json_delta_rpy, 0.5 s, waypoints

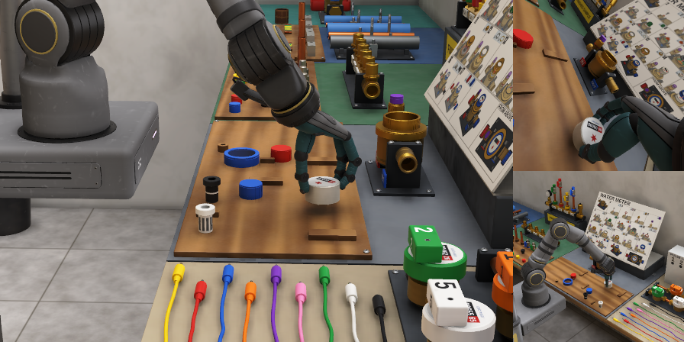R 449 -159 870, -1 -1 -100, 89 46 -1, 41, tips 13 11 105, 20 64 105, 5 64 105. Base. Camera 389 -1261 1264, -3 95 -32, 100 3 0

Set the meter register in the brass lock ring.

{"arm": {"position": {"x": 92.6, "y": 114.2, "z": 91.7}, "rotation": {"roll": 0.2, "pitch": -0.3, "yaw": -32.0}, "grip": 0.32, "thumb": {"thumb_x": 1.1, "thumb_y": 17.4, "thumb_z": -2.2}, "index": {"index_x": -1.0, "index_y": -9.2, "index_z": -1.3}, "middle": {"middle_x": -0.2, "middle_y": -8.2, "middle_z": -2.0}}}
